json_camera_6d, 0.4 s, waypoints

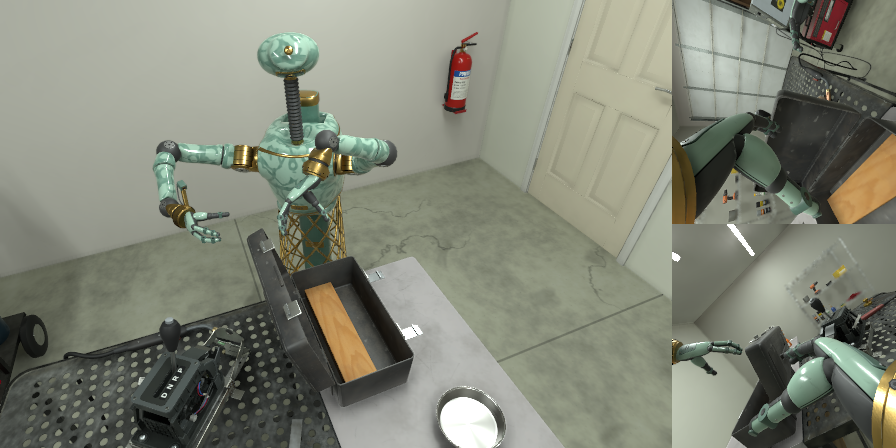R -303 2 1103, 100 1 -3, -3 58 -82, 81, tips 13 -10 103, 18 89 104, 3 90 105. L -72 2 987, 24 96 16, 90 -28 33, 81, tips 13 15 101, 17 -93 102, 4 -95 103. Camera 905, -4 -78 -63
{"right": {"position": [-0.303, 0.002, 1.103], "rotation": [-0.004, -0.816, -0.579, -0.031, 0.578, -0.815], "gripper": 0.081, "thumb": [0.013, -0.010, 0.103], "index": [0.018, 0.089, 0.104], "middle": [0.003, 0.090, 0.105]}, "left": {"position": [-0.072, 0.002, 0.987], "rotation": [-0.363, -0.065, 0.929, 0.901, -0.279, 0.332], "gripper": 0.081, "thumb": [0.013, 0.015, 0.101], "index": [0.017, -0.093, 0.102], "middle": [0.004, -0.095, 0.103]}}

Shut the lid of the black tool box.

{"right": {"position": [-0.304, 0.003, 1.103], "rotation": [-0.002, -0.816, -0.578, -0.032, 0.578, -0.815], "gripper": 0.081, "thumb": [0.013, -0.010, 0.103], "index": [0.018, 0.089, 0.104], "middle": [0.003, 0.090, 0.105]}, "left": {"position": [-0.154, -0.017, 0.974], "rotation": [-0.412, -0.041, 0.910, 0.873, -0.305, 0.381], "gripper": 0.081, "thumb": [0.013, 0.015, 0.101], "index": [0.017, -0.094, 0.101], "middle": [0.004, -0.094, 0.103]}}
